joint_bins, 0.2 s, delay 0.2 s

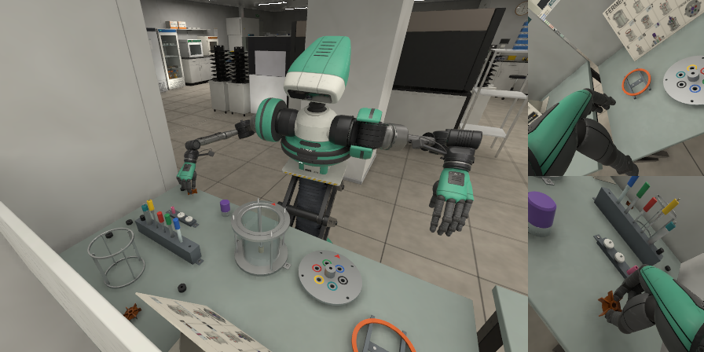R joints -45 45 54 114 84 -60 -35, 323 -506 53, 1 -1 -100, 96 27 1, 4, tips 15 33 124, 16 59 125, 6 45 64, -10 41 57, -22 41 51. L joints 116 122 -84 132 91 -75 10, 339 440 263, 0 0 -100, -100 0 0, 96, tips 15 12 123, 21 -106 124, 4 -106 125, -13 -107 122, -28 -104 102. Torso joints 215. Base. Camera 1018 256 703, -76 -40 -51, -46 89 -1

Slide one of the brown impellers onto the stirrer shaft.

130 145 131 149 118 123 169 0 128 128 128 128 128 128 128 128 128 128 129 127 128 128 128 128 128 128 128 128 128 128 255 128 128 128 128 128 128 128 128 128 128 128 128 128 128 128 128 128 128 128
